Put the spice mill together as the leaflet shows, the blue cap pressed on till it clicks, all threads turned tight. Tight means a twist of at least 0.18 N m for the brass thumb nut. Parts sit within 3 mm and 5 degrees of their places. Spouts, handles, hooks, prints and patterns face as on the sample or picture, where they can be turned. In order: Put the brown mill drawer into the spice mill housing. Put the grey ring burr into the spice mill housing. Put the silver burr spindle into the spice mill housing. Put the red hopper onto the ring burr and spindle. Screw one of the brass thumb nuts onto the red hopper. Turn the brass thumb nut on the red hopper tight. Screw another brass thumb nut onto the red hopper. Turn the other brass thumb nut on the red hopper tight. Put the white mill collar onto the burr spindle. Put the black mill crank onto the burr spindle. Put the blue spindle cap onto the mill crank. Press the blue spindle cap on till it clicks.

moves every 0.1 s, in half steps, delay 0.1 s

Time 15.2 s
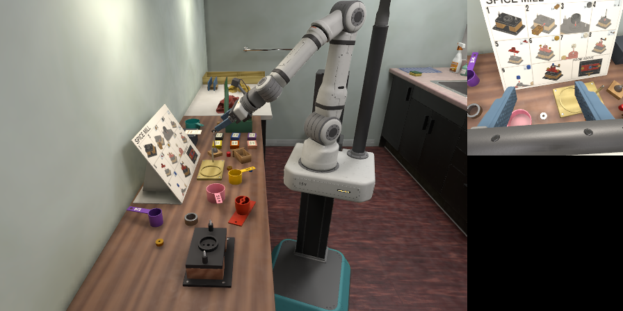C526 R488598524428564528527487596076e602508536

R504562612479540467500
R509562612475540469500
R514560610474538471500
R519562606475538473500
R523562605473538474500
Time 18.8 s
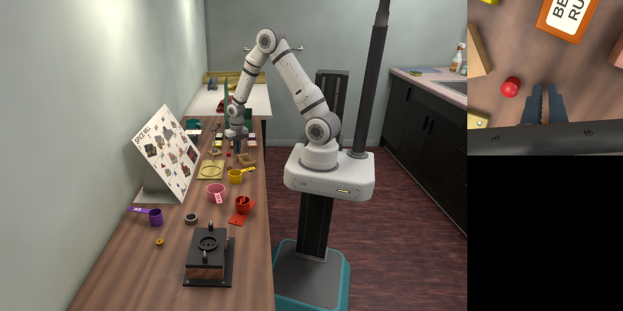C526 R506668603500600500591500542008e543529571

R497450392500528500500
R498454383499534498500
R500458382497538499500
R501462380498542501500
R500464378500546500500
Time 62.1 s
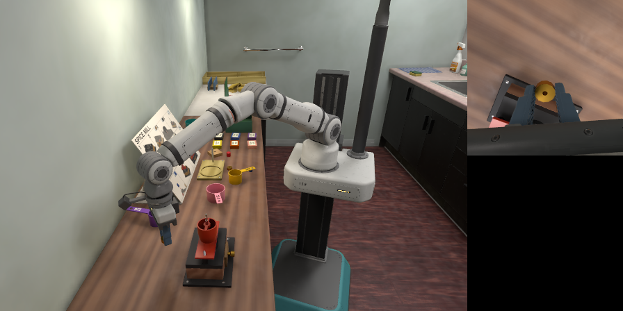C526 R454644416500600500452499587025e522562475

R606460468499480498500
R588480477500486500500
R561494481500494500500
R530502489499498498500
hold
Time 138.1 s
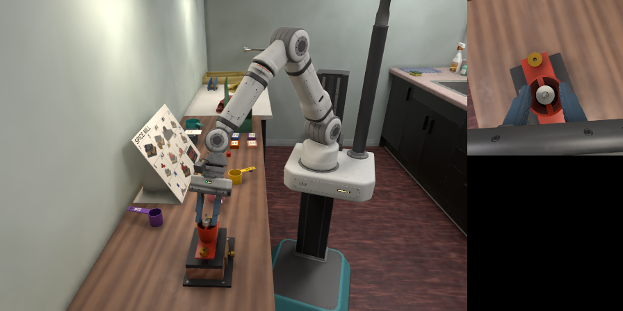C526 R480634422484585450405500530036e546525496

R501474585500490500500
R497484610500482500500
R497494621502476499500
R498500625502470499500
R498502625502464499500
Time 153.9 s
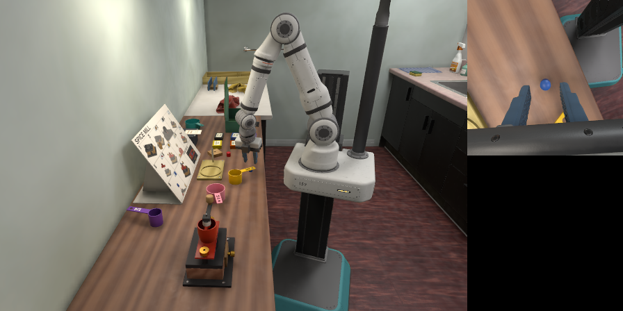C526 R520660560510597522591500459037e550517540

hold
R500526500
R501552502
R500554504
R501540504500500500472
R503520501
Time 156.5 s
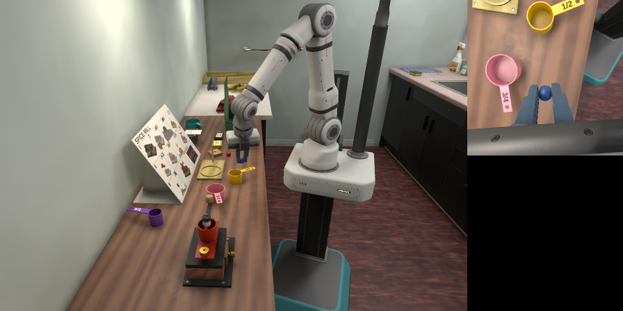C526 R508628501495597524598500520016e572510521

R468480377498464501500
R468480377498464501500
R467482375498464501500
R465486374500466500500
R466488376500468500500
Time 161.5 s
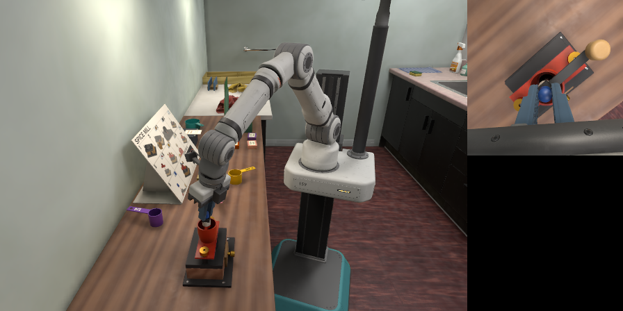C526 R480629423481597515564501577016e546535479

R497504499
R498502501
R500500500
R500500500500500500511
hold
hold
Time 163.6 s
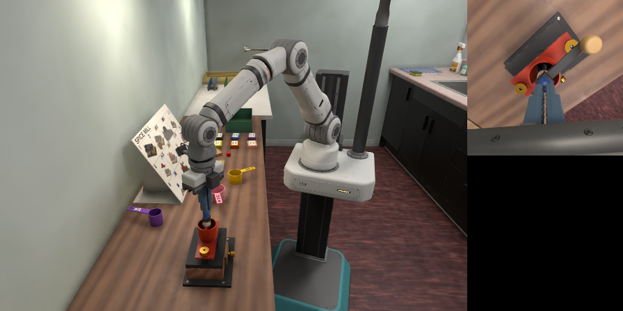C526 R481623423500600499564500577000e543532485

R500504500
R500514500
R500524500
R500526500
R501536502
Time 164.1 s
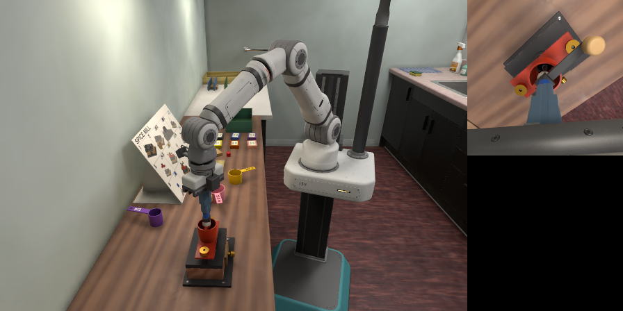C526 R481625423500600499564501577000e543533485

R501546502
R501554502
hold
R501550502
R500534500
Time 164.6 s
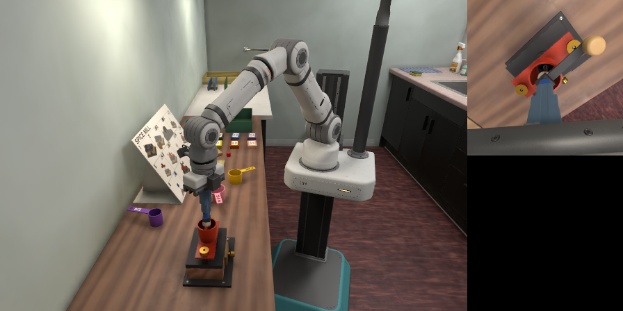C526 R481625423498600498564503577000e543533485

R500520500
R501504502
R501496502502500499530
R501494502
hold
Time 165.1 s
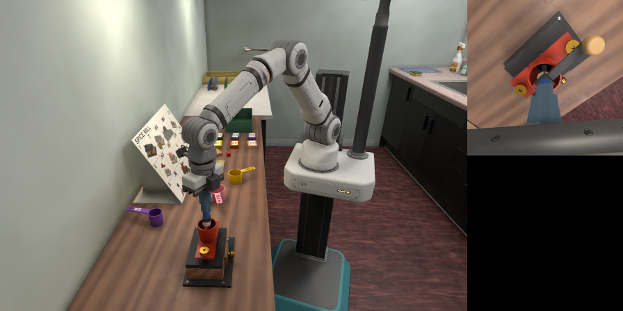C526 R481625423500600499564501577000e543533485

R500498500
hold
hold
hold
hold
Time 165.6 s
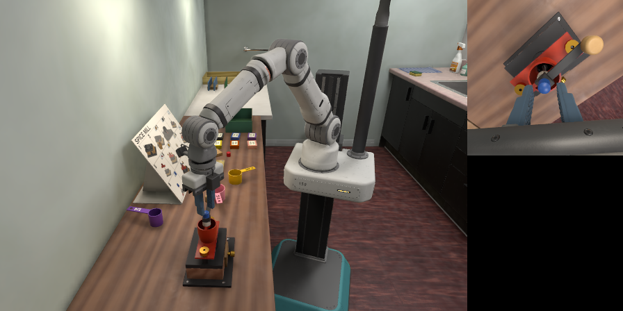C526 R481624423500600500564501577030e543533485

R500504500
R500512500
R500518500
R500522500
R501518502
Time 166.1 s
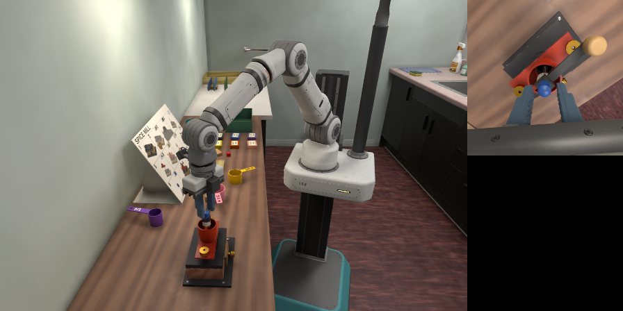C526 R481627423500600500564501577030e543533484

R501510502
hold
hold
R500500500500500500479
hold
hold
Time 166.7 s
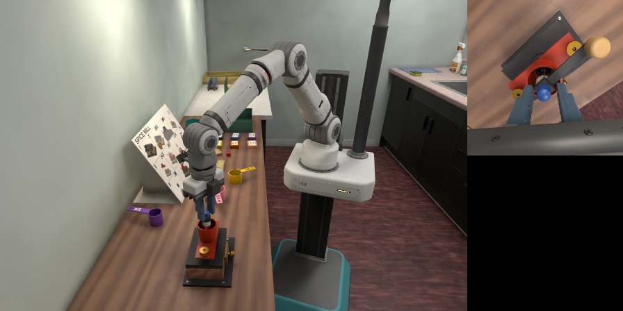C526 R481629423500600500564501577027e542534484

hold
hold
hold
R500498500
R500492500
R500488500
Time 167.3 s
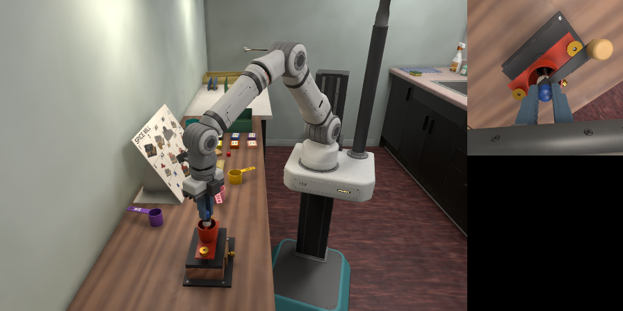C526 R481629423500600500564500577016e542534484

R500490500
hold
R500498500
hold
R501500502
R501508502
R500512500
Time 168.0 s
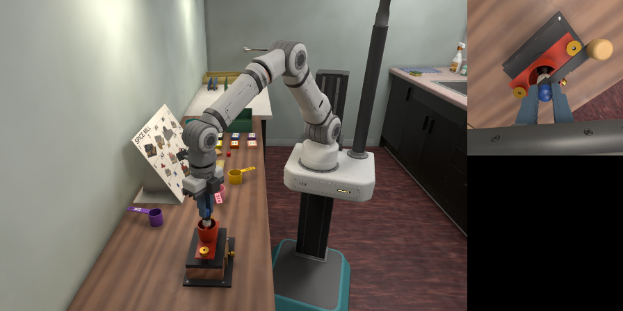C526 R481627423500600499564501577016e543533484

hold
R500502500500500500514
hold
hold
hold
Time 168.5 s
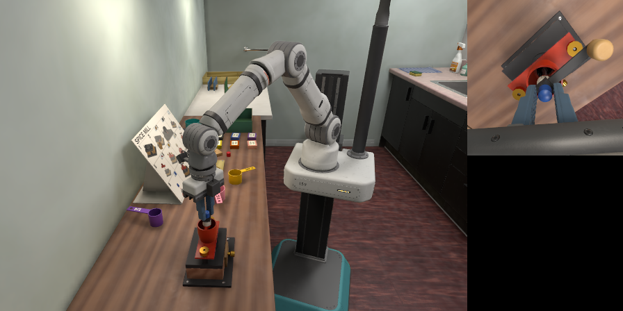C526 R481629423500600500564501577026e542534484

R501488502
R503462501
R506434504500500500540
R511414513
R516412520
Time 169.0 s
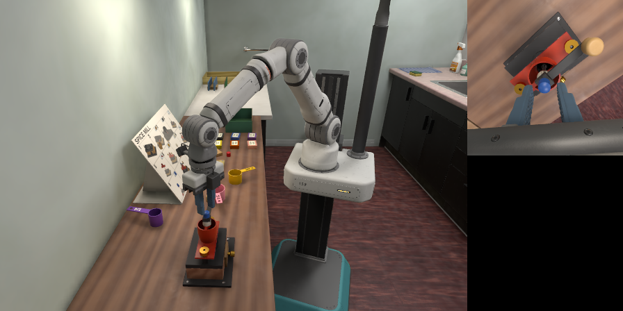C526 R481622424500600500564501577030e544532486

R519428521
R517452517
R507478508
hold
hold
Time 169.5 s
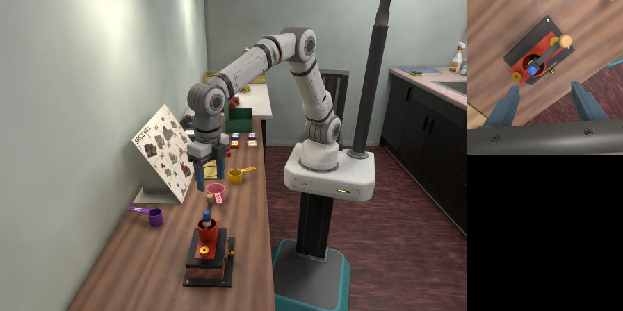C526 R485605428499600499564501577070e550525492

R500500500
hold
hold
hold
hold
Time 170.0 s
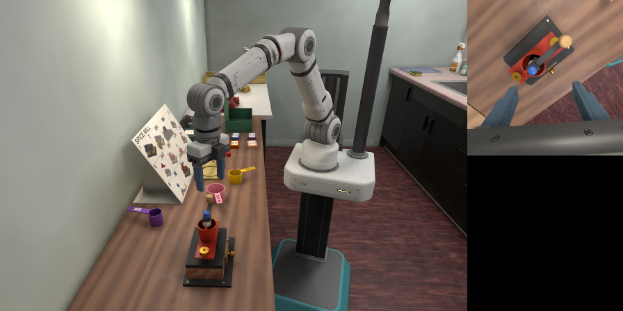C526 R485605428500600500564501577070e550525492

hold
hold
hold
hold
hold
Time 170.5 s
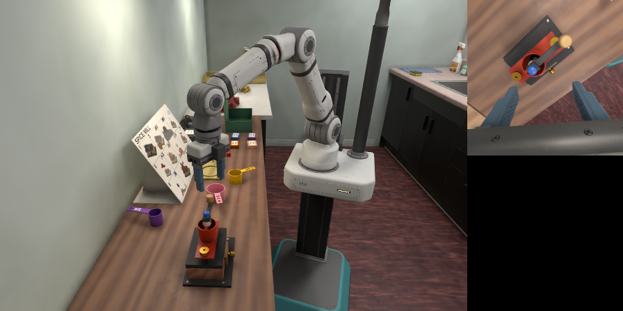C526 R485605428500600500564501577070e550525492

done
